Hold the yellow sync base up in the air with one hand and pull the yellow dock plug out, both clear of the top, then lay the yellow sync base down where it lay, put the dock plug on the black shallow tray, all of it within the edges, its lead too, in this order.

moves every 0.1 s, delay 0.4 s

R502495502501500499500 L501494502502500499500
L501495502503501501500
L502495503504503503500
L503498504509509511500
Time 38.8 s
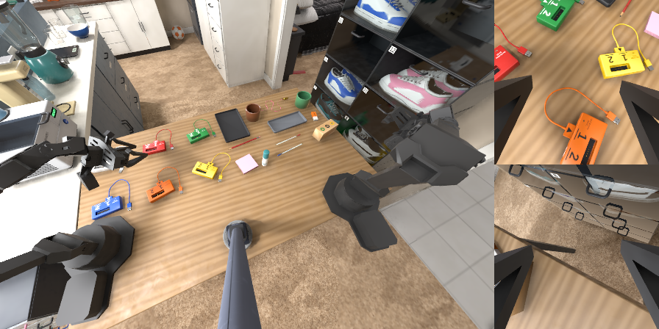C559 R641629374505580560574537444066 L410618334543575550582491444066

L506501505516517522500
L510505507524528533500
L515508509531536542500
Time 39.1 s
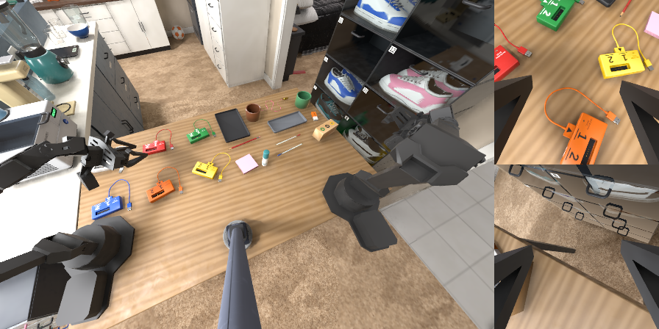C559 R641629374505580560574537444066 L410618334543575550582491444066

L516511510534542545500
L518511511535545544500
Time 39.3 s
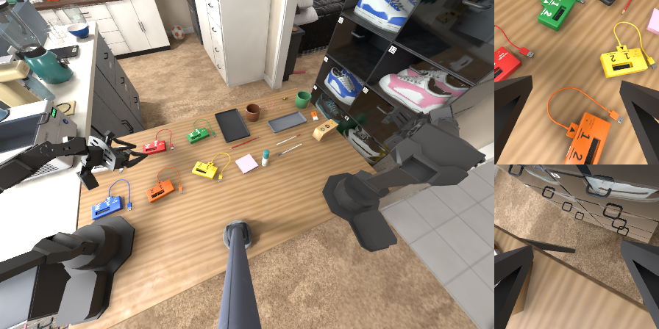C559 R641629374505580560574537444066 L409618335541576551581495441066

L518511511533547541500
L517512510531547538500
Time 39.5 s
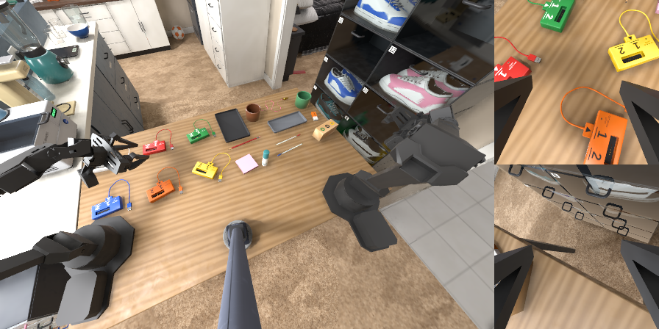C559 R641629374505580560574537444066 L410619336535576554572515432066

L518513509529547536500
L518514508528547535500
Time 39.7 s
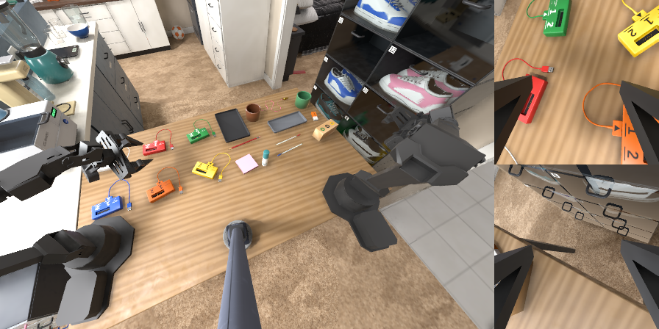C559 R641629374505580560574537444066 L413621337529574560549543424066

L519514507527546534500
L517514508528545532500
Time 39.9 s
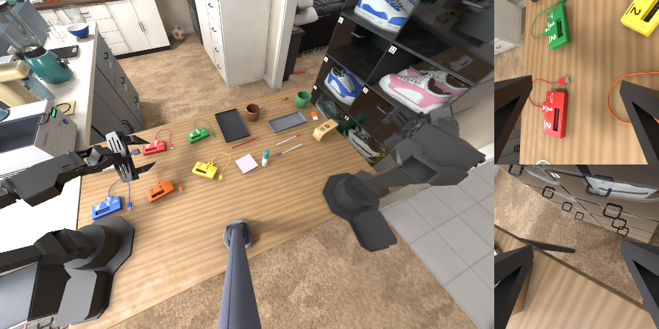C559 R641629374505580560574537444066 L415624339528570566516564425066

L517514508529544531500
L517514509530543530500
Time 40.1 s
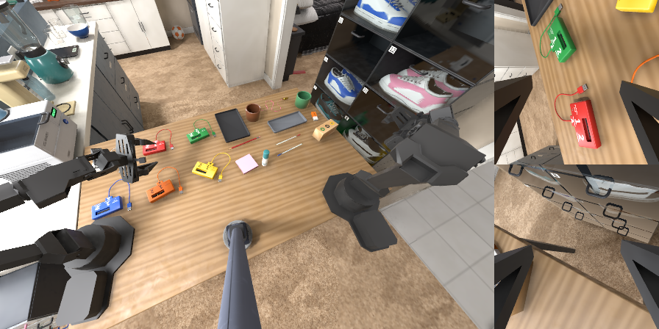C559 R641629374505580560574537444066 L418626340531565569482576437066

L517514508531540527500
L518513509530538522500
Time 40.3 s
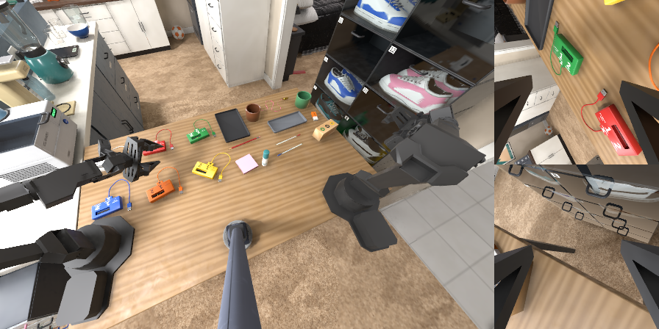C559 R641629374505580560574537444066 L421629341537562569452577458066

L517513509528536517500
L516514507525537514500
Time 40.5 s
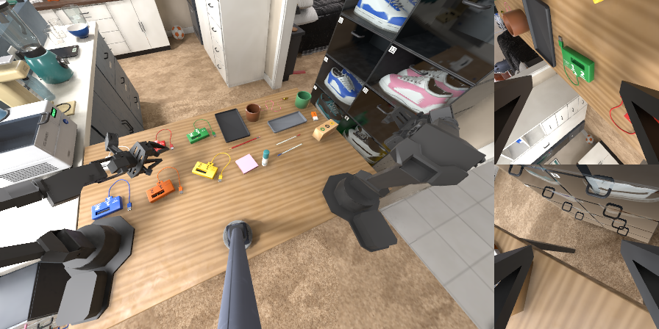C559 R641629374505580560574537444066 L424631342544558568431570485066

L517514506522542511500
L519512507518547509500
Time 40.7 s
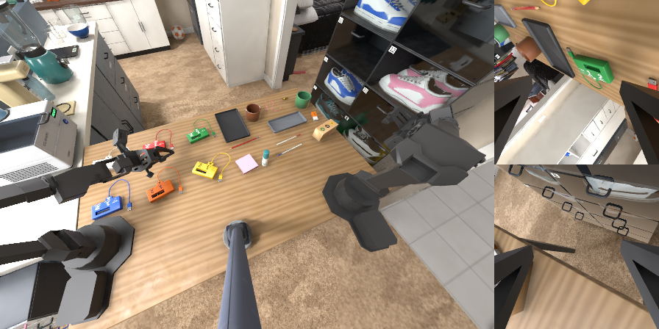C559 R641629374505580560574537444066 L426634343551555566419556516066

L520510508516554508500
L519511506516561510500
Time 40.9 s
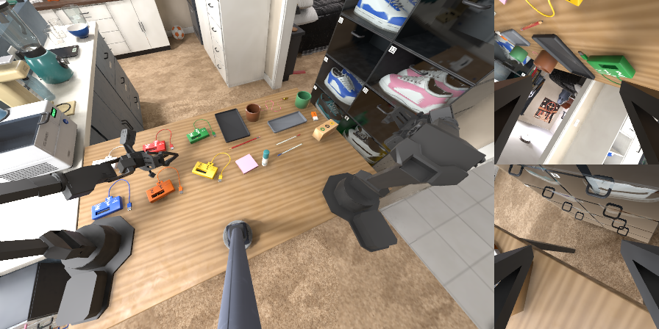C559 R641629374505580560574537444066 L429636345558551563419542540066

L516513504515565512500
L513515503516565514500
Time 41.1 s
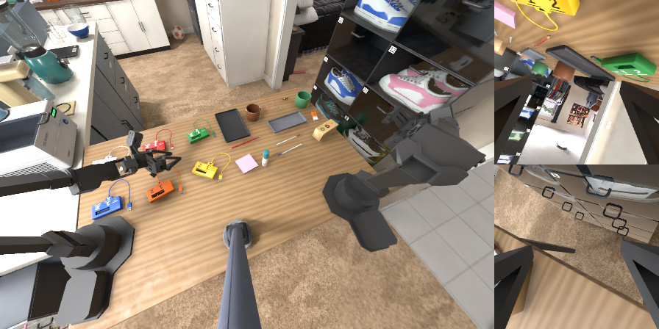C559 R641629374505580560574537444066 L432640345567549556427530561066

L511515504514556513500
L511513505512542510500
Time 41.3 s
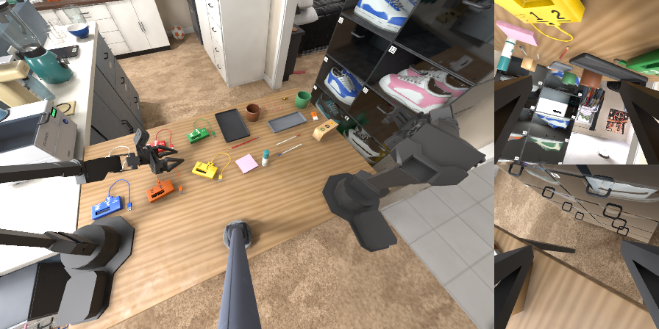C559 R641629374505580560574537444066 L435642346578549540445521581066

L512509505508527506500
L511504505505515503500
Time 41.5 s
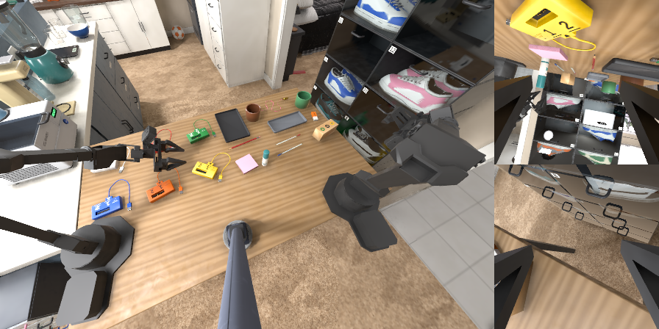C559 R641629374505580560574537444066 L438645346585551515476512596066

L508500505
hold
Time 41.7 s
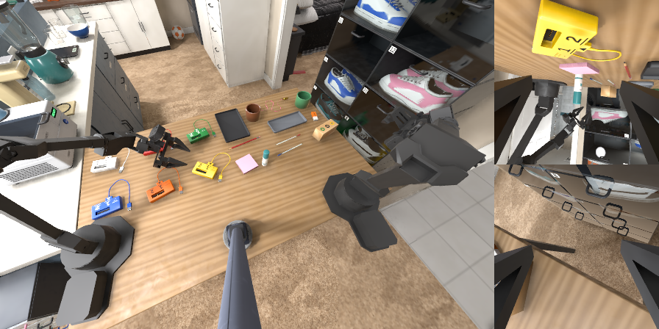C559 R641629374505580560574537444066 L439648347581557491508504600066

hold
hold
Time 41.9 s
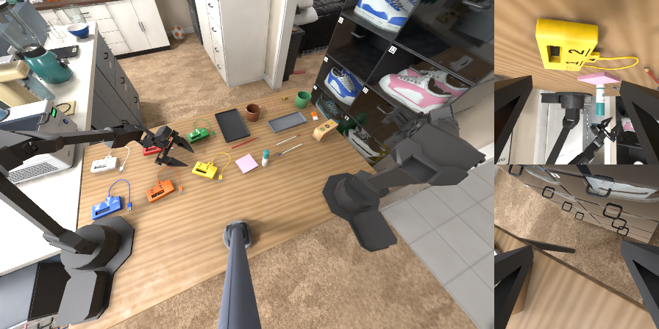C559 R641629374505580560574537444066 L441651347576562479526501597066

L504494503
L504495500502502500500
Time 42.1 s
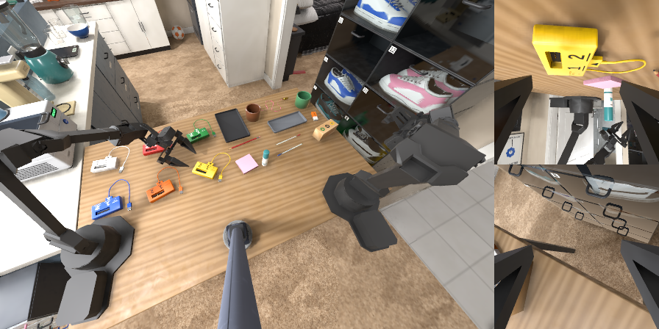C559 R641629374505580560574537444066 L442652347574563476531501595066

L505498497501502501500
L509504492500502503500
L511509489499501504500
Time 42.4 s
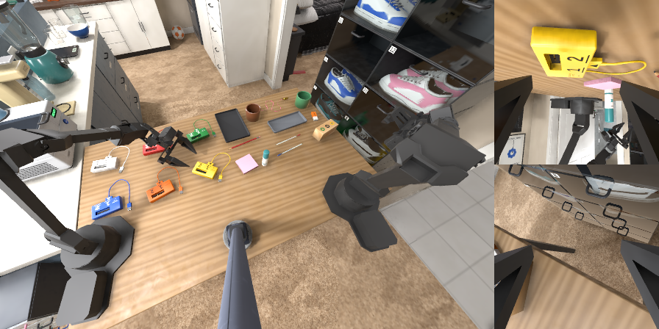C559 R641629374505580560574537444066 L442653347573563475531501595066

L512510489
L510508491
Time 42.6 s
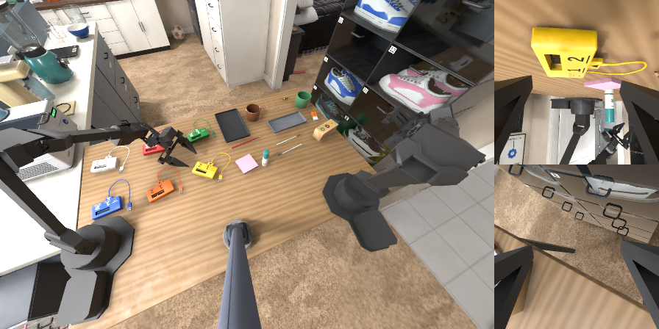C559 R641629374505580560574537444066 L442653347573564475532501595066

L507504496500500501500
hold
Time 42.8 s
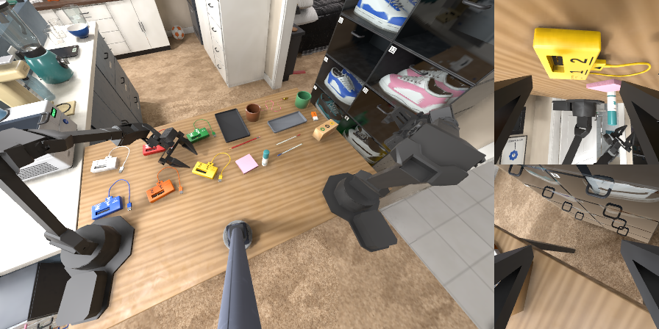C559 R641629374505580560574537444066 L443654346572565474532501595066

hold
hold
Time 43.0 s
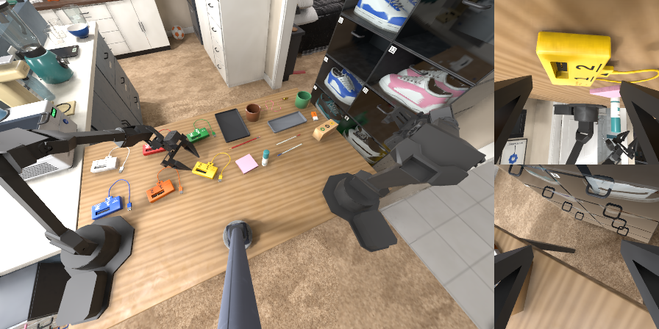C559 R641629374505580560574537444066 L445656344570566473533503594066

L504498499501500499500
L506500498
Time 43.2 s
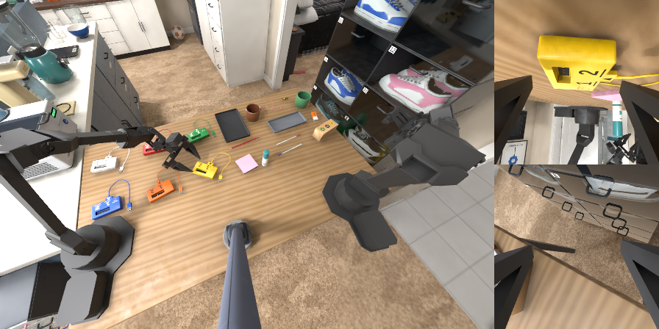C559 R641629374505580560574537444066 L445657344570567473533503594066

L510506497501501498500
L513512495
L513512495501501499500
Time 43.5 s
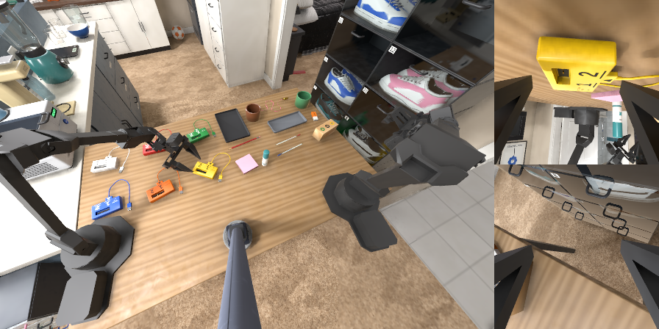C559 R641629374505580560574537444066 L445657344569567473533503594066

L512508496
L508503497
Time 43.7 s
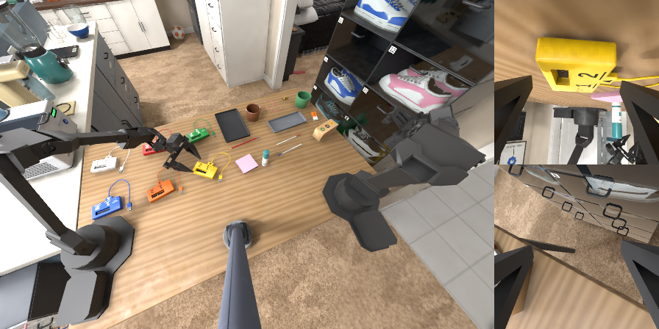C559 R641629374505580560574537444066 L446658344570567474533503594066

L505500499
hold
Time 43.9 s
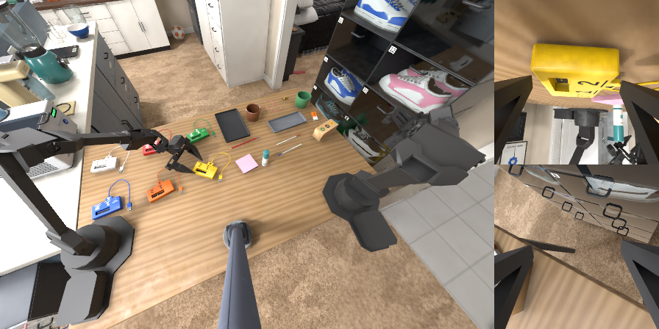C559 R641629374505580560574537444066 L448660343570566473534503594066

L503497500501500499460
L503497500501500499460
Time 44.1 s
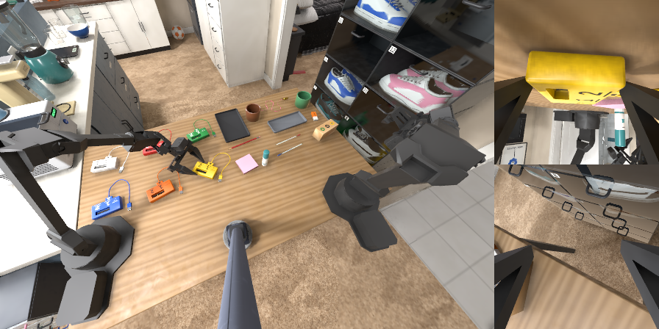C559 R641629374505580560574537444066 L449662342570567473534503594066

L503497499501500499460
L503497499501500499490
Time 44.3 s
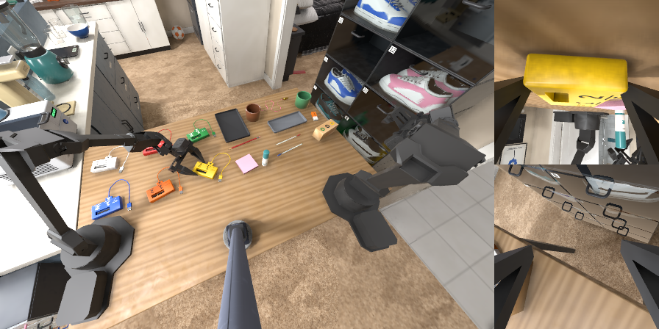C559 R641629374505580560574537444066 L449663342570567473534503594066

L503497499501501499490
L503497499501501499490
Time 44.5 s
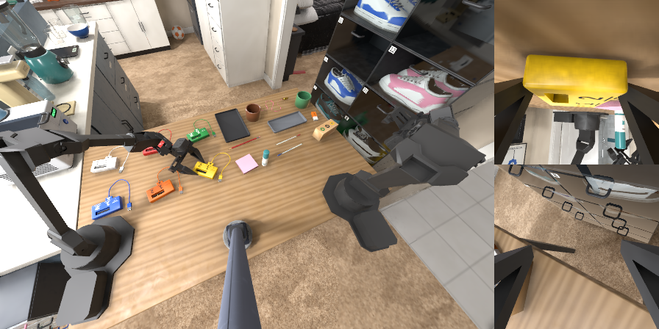C559 R641629374505580560574537444066 L449663342570567473534503594057

hold
hold
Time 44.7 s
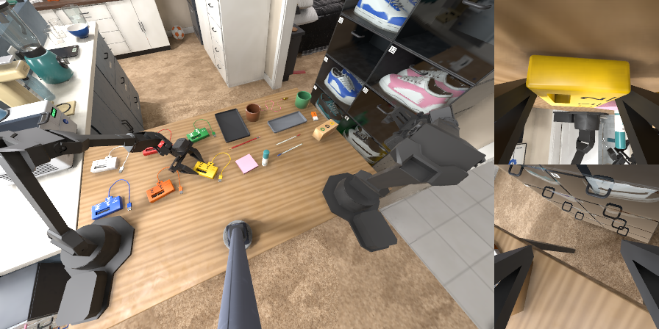C559 R641629374505580560574537444066 L449663342570567474533502594055

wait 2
R499494503502499499500 L503494499
R493491504503496498500 L503489500
R479483507504489496500 L503476500
R462475510506481494500 L503460500
R443467512509472492500 L503439502
R430462513511465491500 L504423504
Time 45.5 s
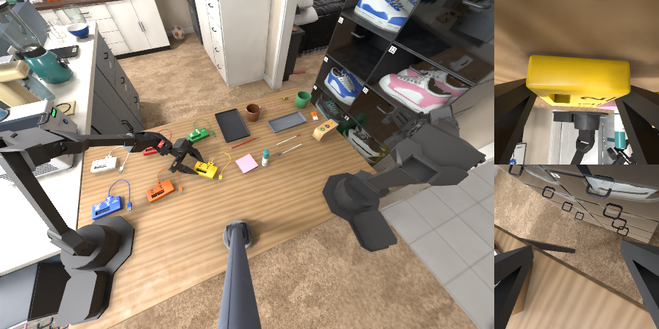C559 R641629374505580560574537444066 L449663342570567474533502594055

R421460513511460492500 L505414503
R417461511510457493500 L505410502
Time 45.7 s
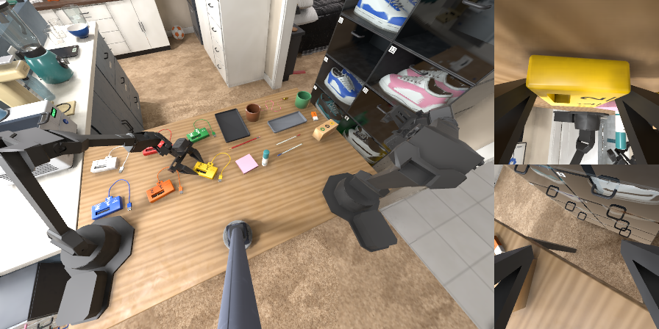C559 R638627375503579562578537449066 L449662341569567472533505594055

R417460508510454494500 L508410499505502497500
R417461504509453496500 L511411496505504497500
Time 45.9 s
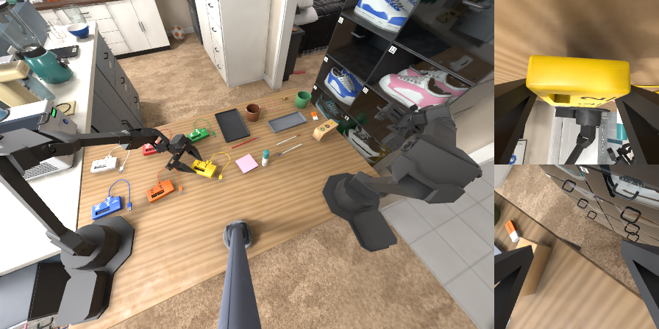C559 R629622377497576565586535464066 L449655341569567471533506594055

R417464500507452498500 L515410493505506497500
R417466496505452499500 L519410490505507496500
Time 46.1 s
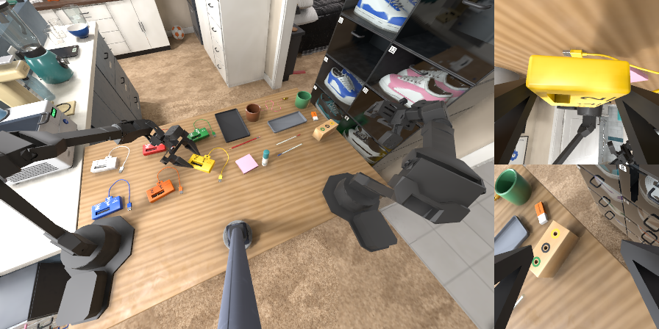C559 R617617379485573566593533486066 L449643341569567472533506594055

R417468492504451500500 L522412487505509496500
R416469488504451500500 L525417484505510495500
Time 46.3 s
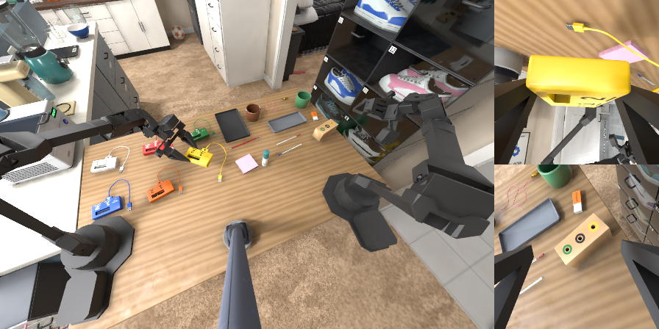C559 R603613380470571563595530511066 L450632341569567472533506594055

R417470485504451501500 L528429482504511495500
R417470482505451502473 L530442482504511495500
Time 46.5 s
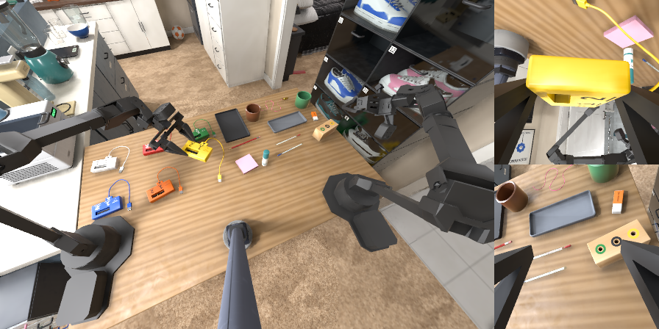C559 R590608379455570555589528537066 L452620340568566470536506593055

R417470478505451503500 L531460483503511495500
R416469474505451504500 L530475484502511496500
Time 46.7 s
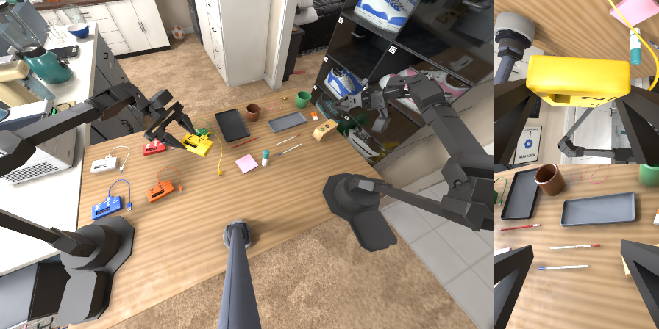C559 R577604377442570541575527560066 L455609339568566467540505592055

R416469471505451505500 L527484486502509496500
R416470468506452506500 L522488488502507496500
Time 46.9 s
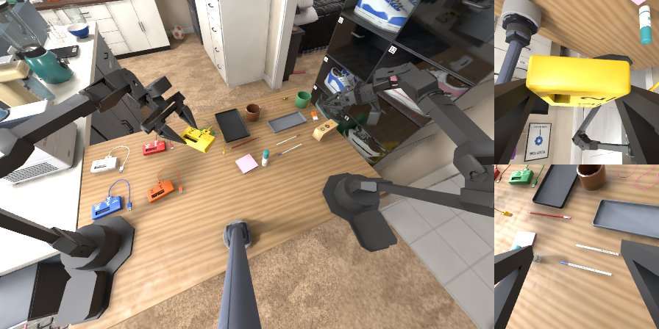C559 R564600375433570525557527578066 L459599336567566464545503589055

R418472465506453507500 L517489491502505496500
R419474462507454508500 L513488494
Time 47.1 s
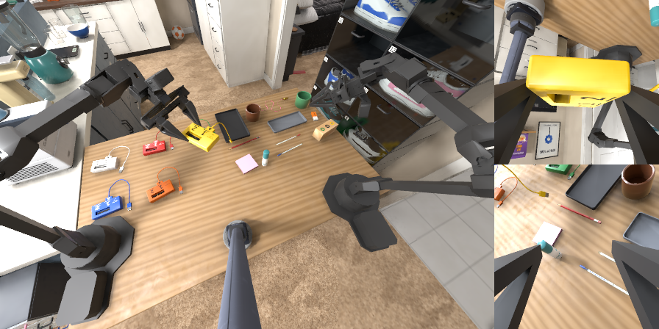C559 R551597371428569507533526591048 L463595334565565461550502586055

R420476459507455510500 L509488496
R421479458507456511500
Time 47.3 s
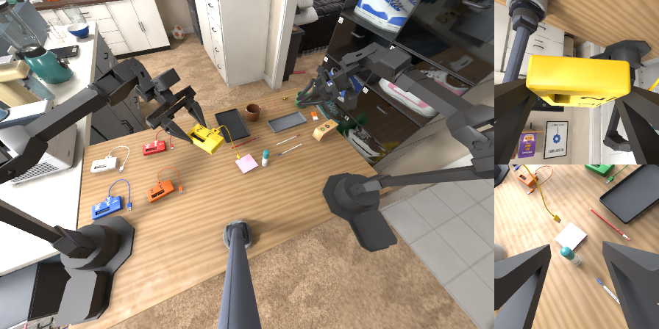C559 R538593367427567488507524597039 L467594332563565458555501584055

R425481457507458512500 L504488497501501497500
R431483459507462513500 L504488498
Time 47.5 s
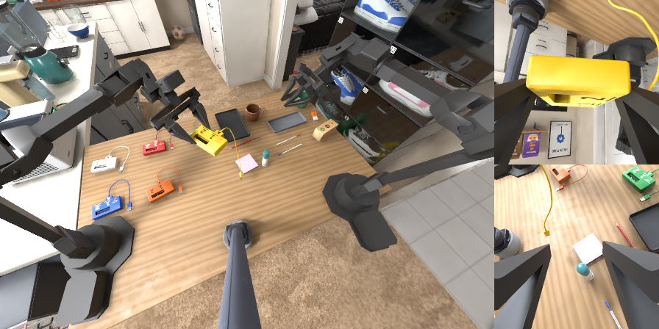C559 R525590361430566471481522596039 L469594331563564456556501583055

R444485465506469512500
R459487472505477510500
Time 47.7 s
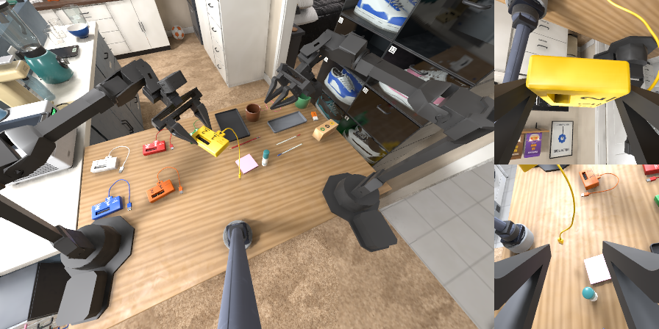C559 R513587355436564457457517589039 L470594330562564456557501582055

R475488482503486508500
R487489490
